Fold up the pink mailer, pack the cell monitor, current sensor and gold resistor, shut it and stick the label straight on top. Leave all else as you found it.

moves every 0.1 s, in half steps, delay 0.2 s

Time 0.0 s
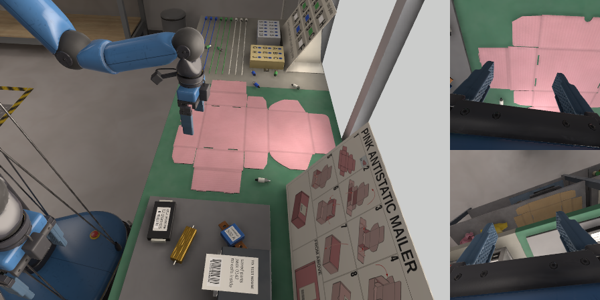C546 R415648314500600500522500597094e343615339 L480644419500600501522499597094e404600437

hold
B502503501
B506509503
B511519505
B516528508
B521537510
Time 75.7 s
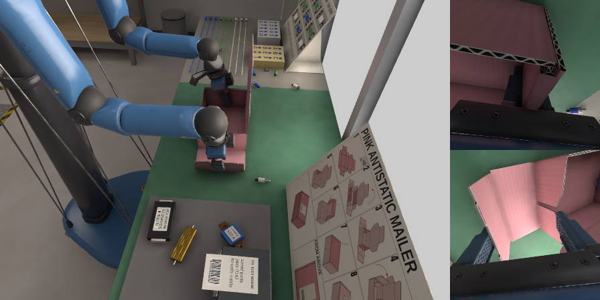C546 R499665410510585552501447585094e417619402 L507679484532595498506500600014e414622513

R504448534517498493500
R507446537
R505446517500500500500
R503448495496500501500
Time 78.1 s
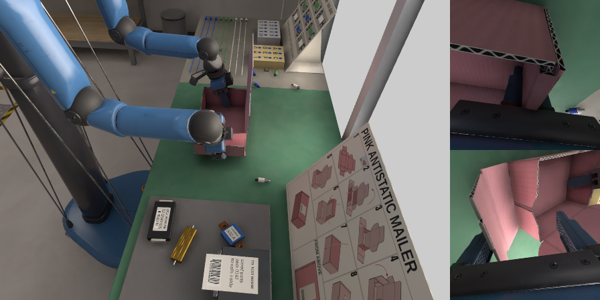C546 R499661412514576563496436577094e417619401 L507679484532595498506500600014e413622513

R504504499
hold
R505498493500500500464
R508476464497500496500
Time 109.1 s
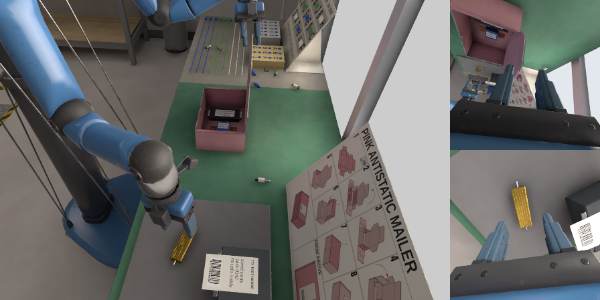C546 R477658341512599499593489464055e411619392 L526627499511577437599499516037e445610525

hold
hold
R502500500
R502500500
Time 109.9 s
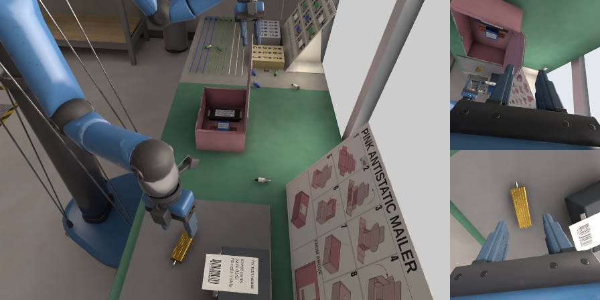C546 R477658341512599499593488465055e412619392 L526627500511577437599499516037e445610525

R498554500502500510500
R500558500500500510500
R500558500500500510500
R498552500501500508500
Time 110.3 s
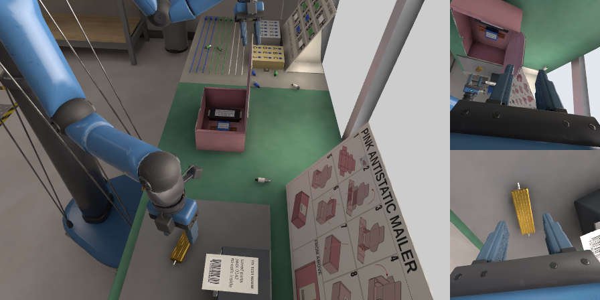C546 R477669341506600500593495464055e413618392 L525627499511577437599499516037e445610525

R498542500501500506500
R498530500499500504500
R500514500
hold
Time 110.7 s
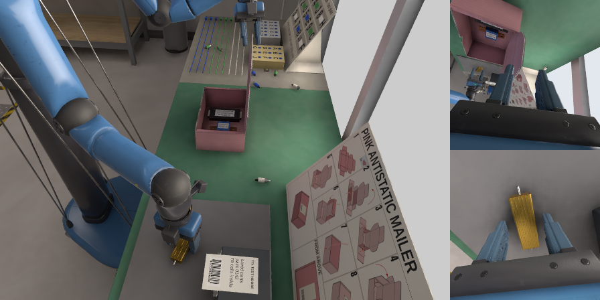C546 R477679341500600500593500464055e415618391 L526627500511577437599499516037e445610525

hold
hold
hold
R498500500
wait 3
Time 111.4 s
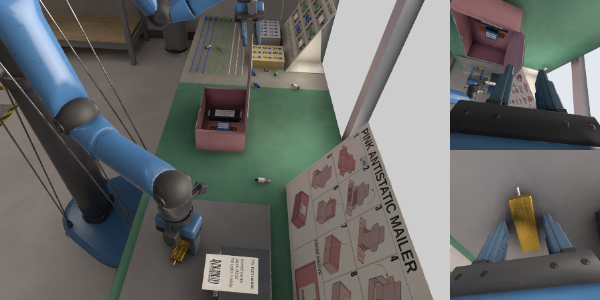C546 R477679341500600500593500464055e414618391 L525627500511577437599499516037e445610525

R500498500500500500460
R500498500500500500460
R500500500500500500460
R500500500
R500498500500500500460
R500498500500500500462
hold
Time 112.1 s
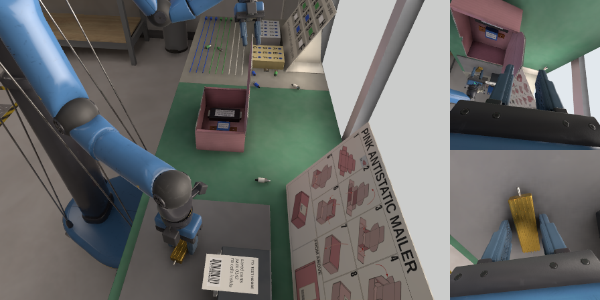C546 R477679341500600500593500464031e415618391 L525627500511577437599499516037e445610525

hold
R500486500500500498500
R500464500501500496500
R501446508499492494500
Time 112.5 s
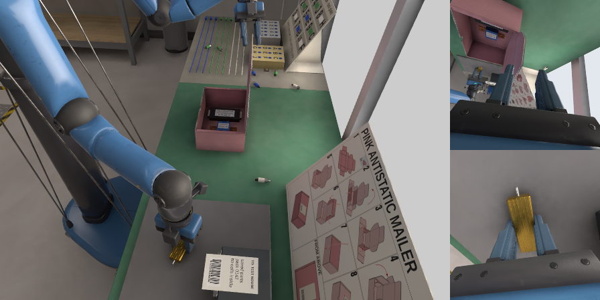C546 R477678341501600500593499464029e414618391 L526627499511577437599499516037e445610525

R504438524497482492500
R511446549497468494500
R518464576493448495500
R523476593491436495500
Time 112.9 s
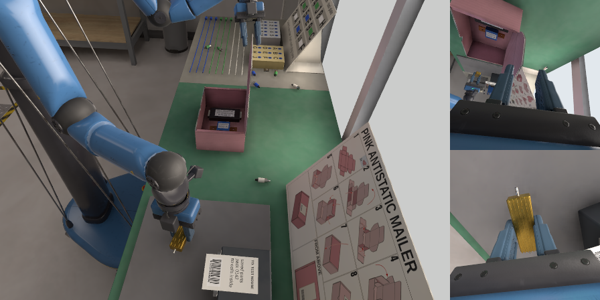C546 R478666347506600498597494477029e412619395 L525627499511577437599499516037e445610525

R524480599491434495500
R526480601491432495500
R524480601489432496500
R524480601489432496500
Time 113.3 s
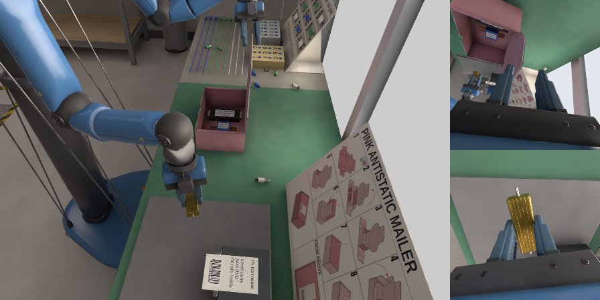C546 R484661368511599495596491528029e406621403 L526627500511577437599499516037e445610525

R526478601491432495500
R526478603491430497500
R526480603491430497500
R526480603491432495500
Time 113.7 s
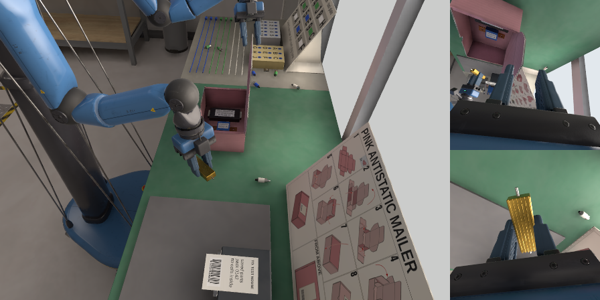C546 R489656391517598494568493573029e404622408 L525627499511577437599499516037e445610525

R526478603491432495500
R525482605491438497500
R524490603494450499500
R524502599498466500500
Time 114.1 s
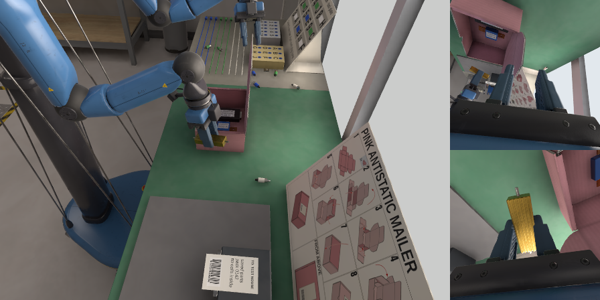C546 R494652414522597496524499597029e406622411 L525627499511577437599499516037e445610525

R525512597501482504500
R522530579502494510500
R513552550503498516500
R507570525504500520500
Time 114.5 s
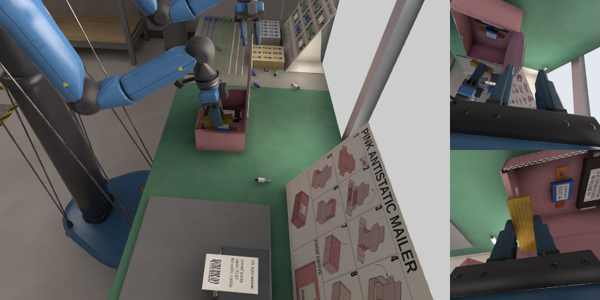C546 R499656434519598498507501600029e414620416 L525627500511577437599499516037e445610525

R503580508502500524500
R500574500502500520500
R498560498502500512500
R498546498501500506500
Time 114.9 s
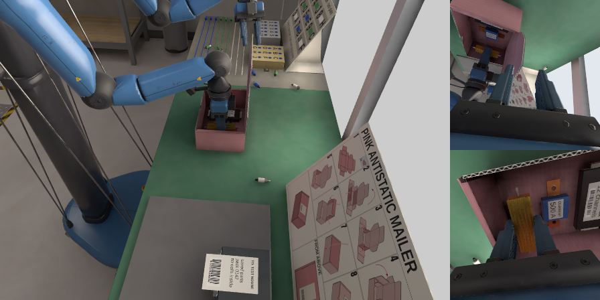C546 R500672437502600500507500600029e422617418 L526627499511577437599499516037e445610525

R500532500
R500518500
hold
hold
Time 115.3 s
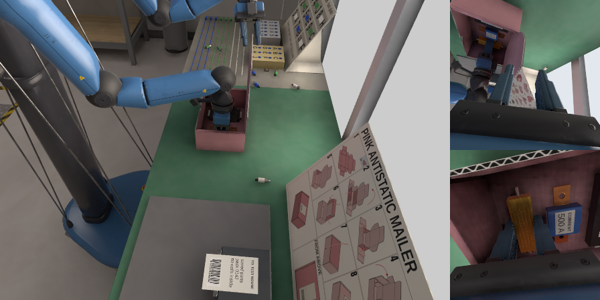C546 R500680437500600500507500600029e423617418 L526627500511577437599499516037e445610525

hold
R500500500500500500510
R500500500500500500509
hold
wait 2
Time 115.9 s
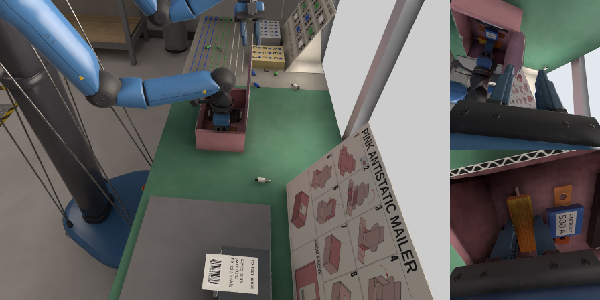C546 R500680437500600500507500600032e423617418 L525627500511577437599499516037e445610525

hold
R498492500
R498462500499502496500
R500432500498502490500
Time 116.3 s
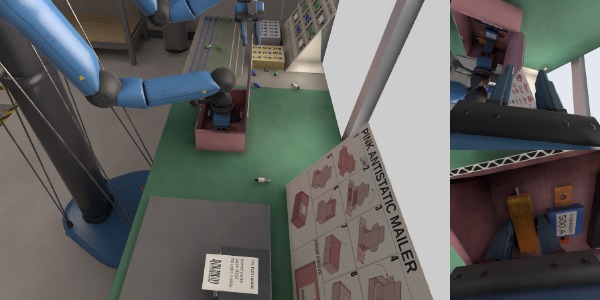C546 R500680437500600500507500600038e423617418 L526627500511577437599499516037e445610525

R495418497497500484500
R490418492498500480500
R485420484498500476500
R482422477499496472500
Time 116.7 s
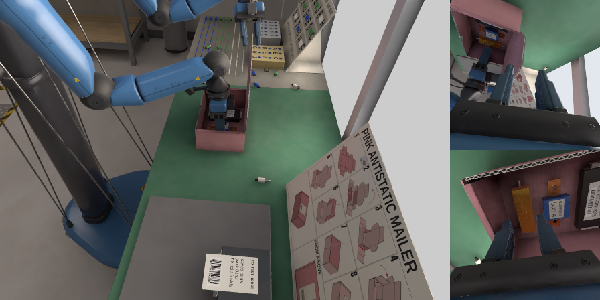C546 R500663436511599499508500600038e417619417 L526627500511577437599499516037e445610525

R487436462503478471500
R493450448507460472500
R495456440509450472500
R493458440509448472500
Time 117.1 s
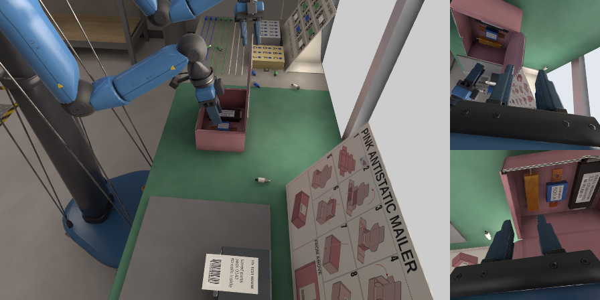C546 R497649429532595506491497600038e405622413 L525627500511577437599499516037e445610525

R493458440507450472500
R494458444508450474500
R501460451508450476500
R511464459507452481500
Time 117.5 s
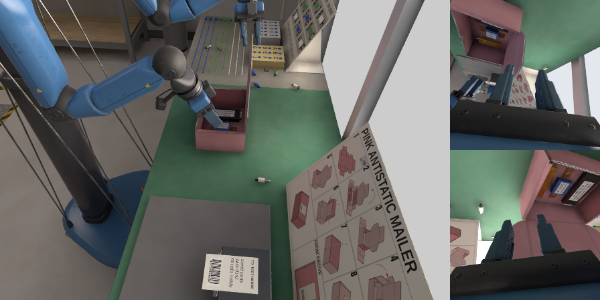C546 R495639416544585527453496588038e397623409 L525627499511577437599499516037e445610525

R534468472506452487500
R553472480505450491500
R565476488503450495500
R570478496502452498500 L500504498
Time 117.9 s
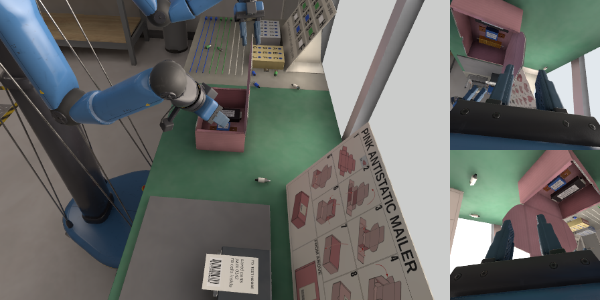C546 R502632409540578548423500564038e411621404 L525627500511577437599499516037e445610525

R569482502502456498500 L496514489
R558490506502462500500 L494524479498498502500
R534512518502478500500 L493532471
R512534530 L492536469
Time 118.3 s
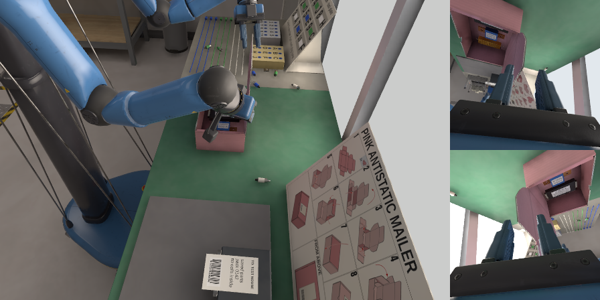C546 R517629409522577560406500535038e433612397 L525630497511577437599500517037e444611524

R500542535 L495532474
R499538531498500498500 L496524480
R499522518 L498512490
hold
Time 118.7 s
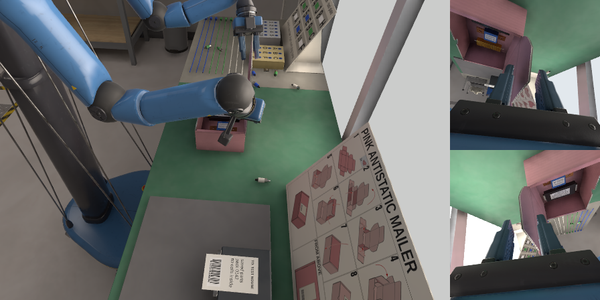C546 R518637415520577561405500531038e432612399 L524637491511577437599500517037e441613522

R500500500
hold
hold
hold
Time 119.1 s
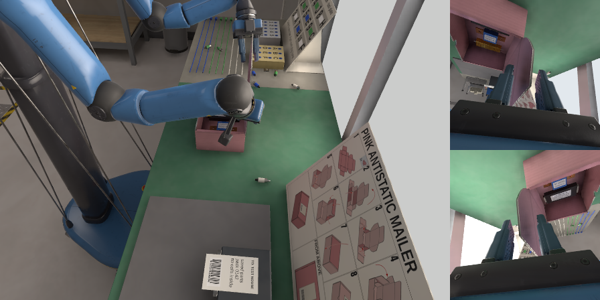C546 R519637416520577561405500531038e432613400 L524638491511577437599500517037e441613521

L498498500
R500500500 L498498500
hold
hold
R500500500500500500468 L500498498500500500470
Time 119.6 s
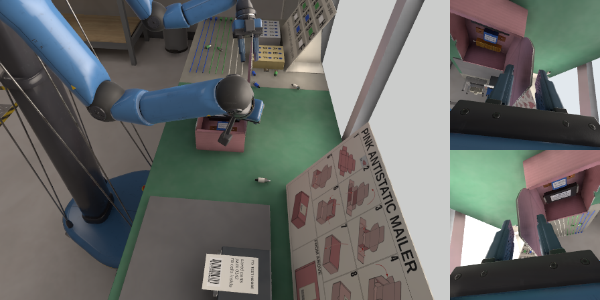C546 R519638416520577561405500531038e432613400 L524637491511577437599500517037e440613521

hold
hold
hold
hold
L500500502
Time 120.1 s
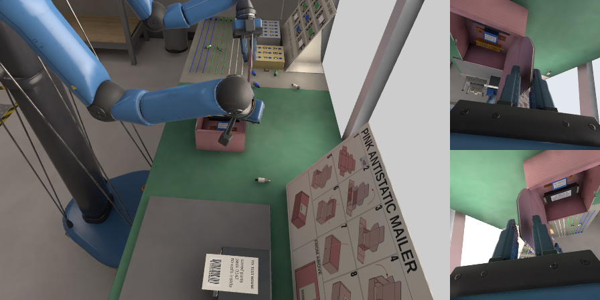C546 R519638416520577561405500531012e432613400 L524637491511576437599500517008e441613521

R498500500500504500500 L498500502500496500500
R488500502500516500497 L488500500500484500497
R477500506502530500500 L477502498500470500500
R469500510502544500500 L467502496500456500500
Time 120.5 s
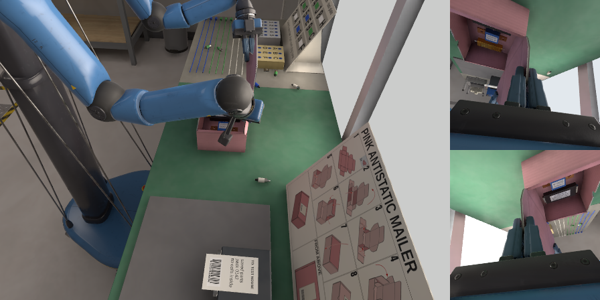C546 R518638416522577560406500534007e429614400 L524637490512576437598500519007e438614521

R466502512502552498500 L462504493500448500500
R470502513501554496500 L468504490500446498500
R476502514501556496500 L474504488499444496500
R483502517501556496500 L479504485499444496500
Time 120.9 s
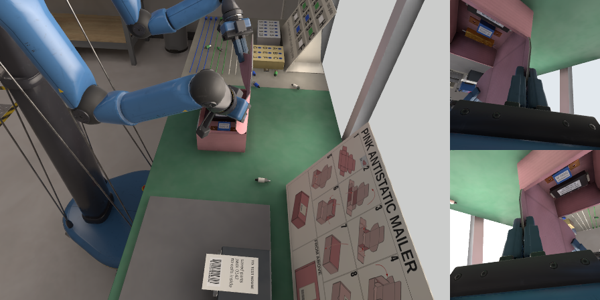C546 R512638419542576550422501563007e412621406 L517637489534576444586499551007e420621518

R485502517501554496500 L481506485497446496500
R487504519501554496500 L483506483497446496500
R489504518503554495500 L485506482497446496500
R489504520505552493500 L484508480495446495500
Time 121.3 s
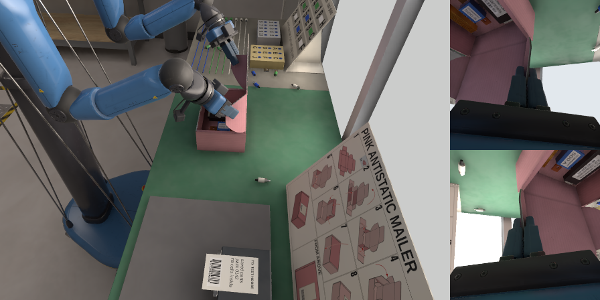C546 R508638422562573529455503589007e395623410 L513638487557573463558497582007e404623517

R491504520505552491500 L486510480495446495500
R489508520506552489500 L486512480494450491500
R487510519507548482500 L483516483493454485500
R480518514505534471500 L478524490491466473500
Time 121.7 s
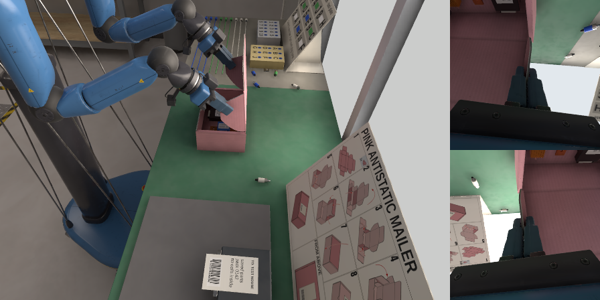C546 R505639426573568503495501600007e387623409 L509638483572568487519499598007e396623519

R475524508501518461500 L473530495493482463500
R472528503499504458500 L470534501497496458500
R473530499495494458500 L472536505499506458500
R475528496493490463500 L475536508502510463500
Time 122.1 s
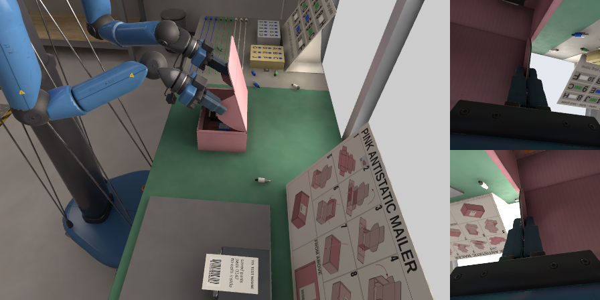C546 R501643429587547487517497599007e375621403 L504642481588548501498503600007e386622527

R481526497492488469500 L481532507505510469500
R487520498494490477500 L487528504504510477500
R494510501 L492518501
R498502500
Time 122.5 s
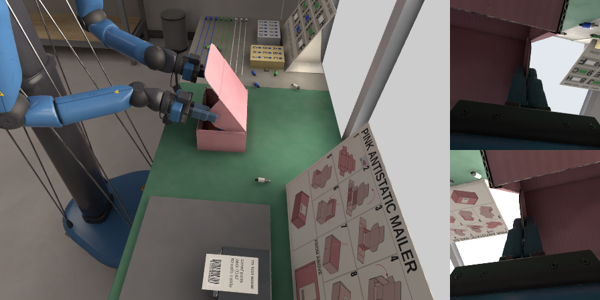C546 R496649428597521492508499600007e368619399 L500648482598521494506500600007e380620532

R500500500
hold
L498508500500500502540
L498508500500500502540
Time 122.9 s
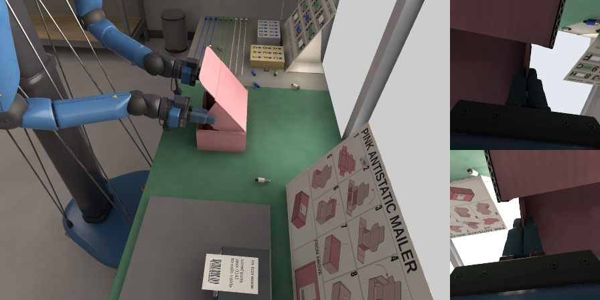C546 R495650428598518493507499600007e368619399 L500649482598518493507500600007e380620532

L500506500500500502540
L500506498501498504540
L486500499500498502540
L450490503500500500535
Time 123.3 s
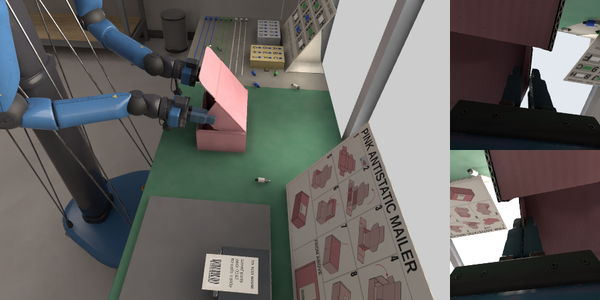C546 R496650428598519493507499600007e368619399 L499649481598519493507500600031e380620532

L429480511507504503500
L437470521522508508500
L457464530535510512500
L472458535543512515500
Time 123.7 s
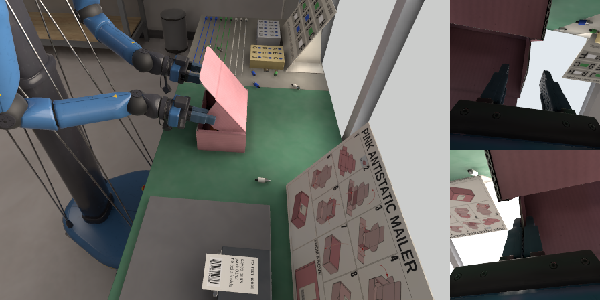C546 R495649428598519493507499600007e368619399 L487645484597523492510492599065e374616542

L482456536548514516500
L493456528548518516500
L502458520548520516500
L514458512547522514500
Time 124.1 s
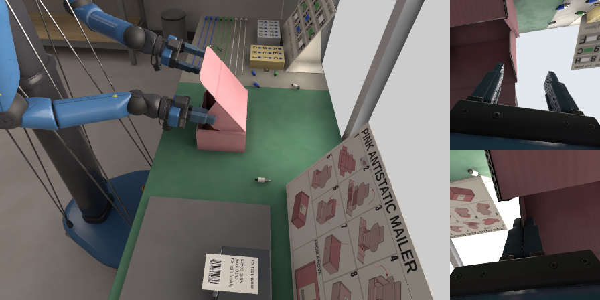C546 R495649428598519493507500600007e368619399 L483636491593537492523462590066e365612544

L529456501547526512500
L537454493546530510500
L545452490551532511500
L551448489553534513500
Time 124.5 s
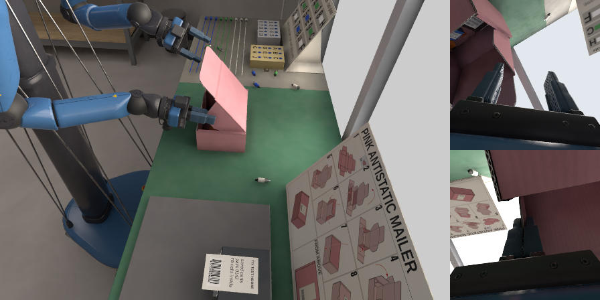C546 R495649428598519493507500600007e368619399 L488626492587549490543437565066e368616534

L550446487555534513500
L550448487555534513500
L546452484551532513500
L538458473545528512500
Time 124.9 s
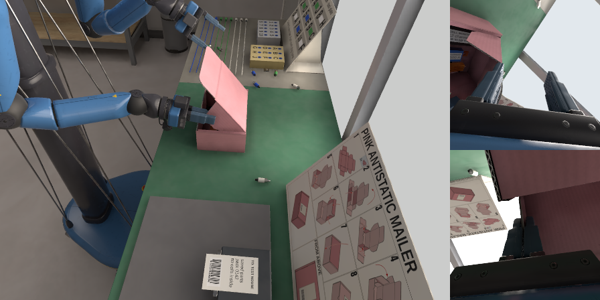C546 R495649428598519493507500600007e368619399 L499615489579561492561424522066e391623521

L519476446528518509500
L502494418513508506500
L489502404505502505500
L485506403501500506500
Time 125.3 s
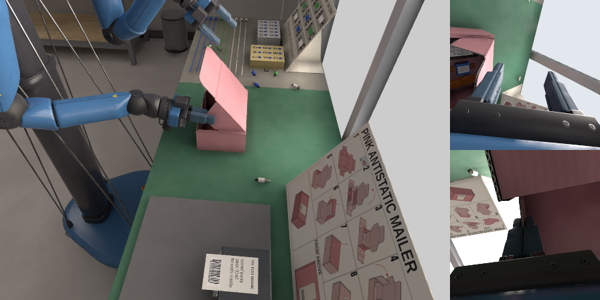C546 R495649428598519493507500600007e368619399 L503609478573568495568427495066e409622512

L480512412499500504500
L477518427499500504500
L472524456
L470528481498502502500
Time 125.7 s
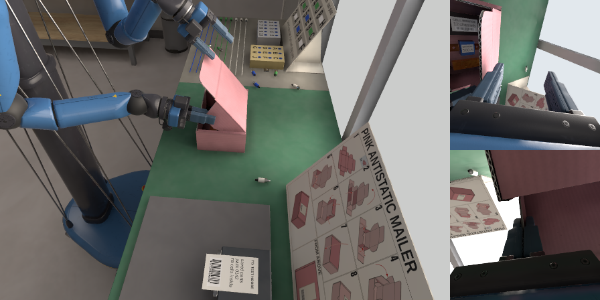C546 R495649428598519493507500600007e368619399 L499612459571570496570429495066e413621504

L475532496499502506500
L482534501500500512500
L488540500501500518500
L494544499502500520500
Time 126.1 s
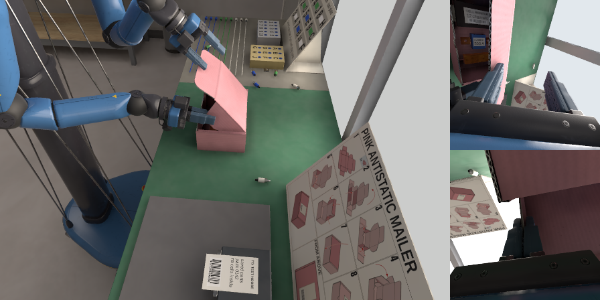C546 R495650428598518493507500600007e368619399 L494618456568574496573432495065e410622506

L502544500502500520500
L506544501502500522500
L510542500500500522500
L512538500500500522500
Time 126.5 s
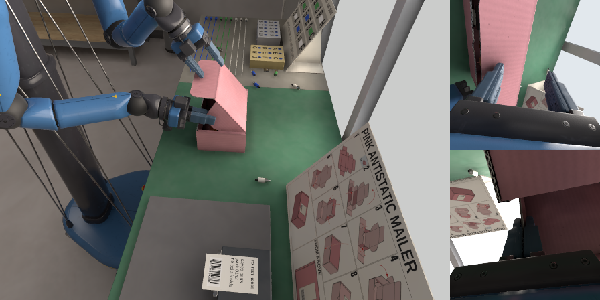C546 R495650428598519493507499600007e368619399 L493627456555583497583445494066e413621505

L512528500501500518500
L510520500500500512500
L508512501499500506500
L504506501500500502500
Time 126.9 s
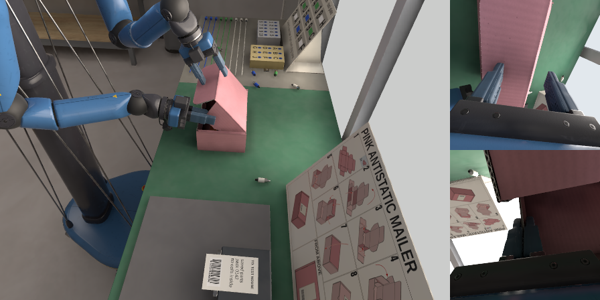C546 R495650428598519493507499600007e368619399 L495633456543590497590457494066e417620503

hold
hold
R500500500500498500523
R502500498
hold
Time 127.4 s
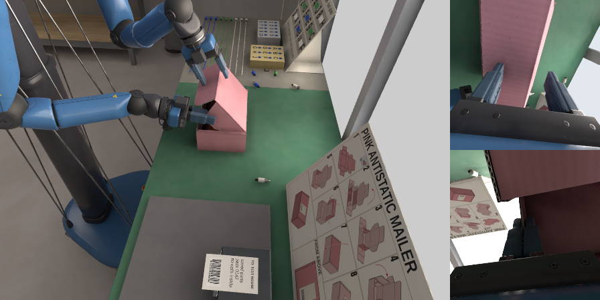C546 R495650428598519493507499600007e368619399 L495633456542591497591458494066e418620502

R498498498
R471492499
R445490500
R446496495499494506500
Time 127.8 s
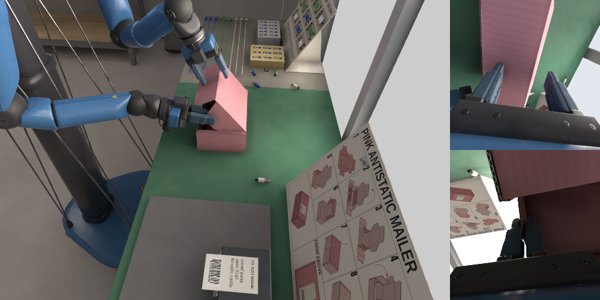C546 R495649428598519494507499600025e366619398 L495633456542591497591458494066e418620502

R465504488500490512500
R485510484499490516500
R499510484499490514500
R507512484500490514500
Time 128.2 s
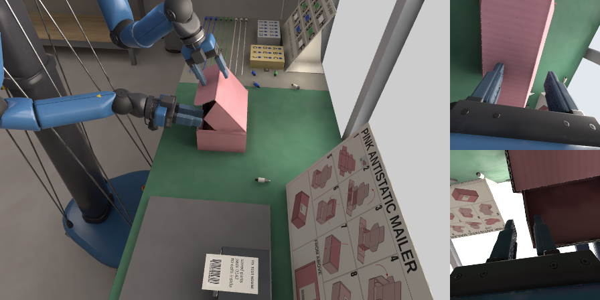C546 R485649426597525498502500600030e357615395 L495633456542591497591458494066e418620502

R507510484500490512500
R508508486500490510500
R508512488499492508500
R508514490499494508500
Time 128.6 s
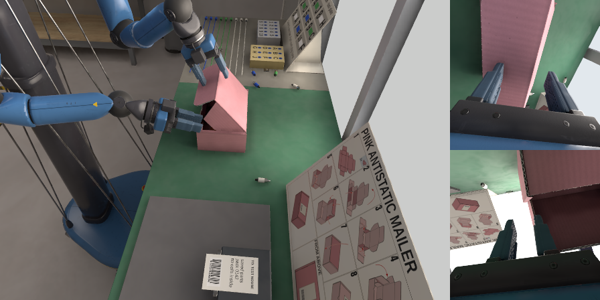C546 R486651423594535505494500600030e354615402 L495634456542591497591458494066e418620502

R508516490499494508500
R511520494
R510530498
R506532501
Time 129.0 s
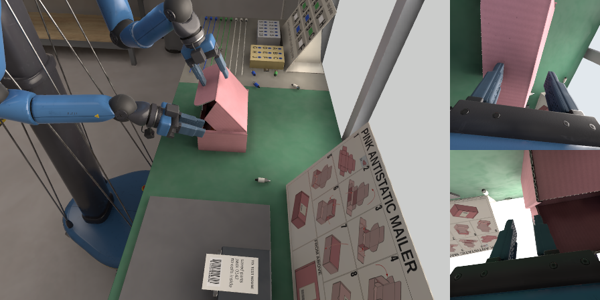C546 R487654421591540510489500599030e356616407 L495633456542591497591458494066e418620502

R504528499
R500526500
hold
hold
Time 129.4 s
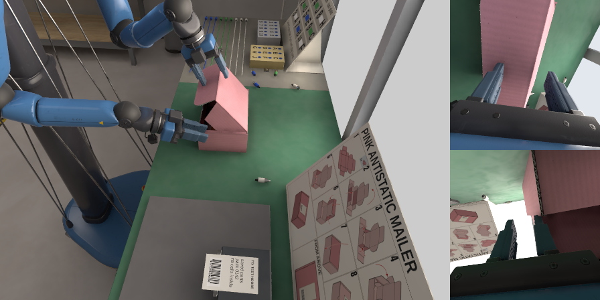C546 R489658421592538510489499599029e358617407 L495633456542591497590458494066e418620502

hold
hold
L512512500501500504500
L518520499499498506500
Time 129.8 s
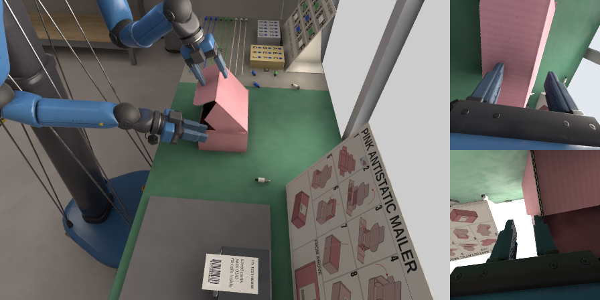C546 R489658421592537510490499599029e358617407 L495633456542591497591458494066e418620502

L518528499499498506500
L516532499501500506500
L514534500501500504500
L514534500498500502500
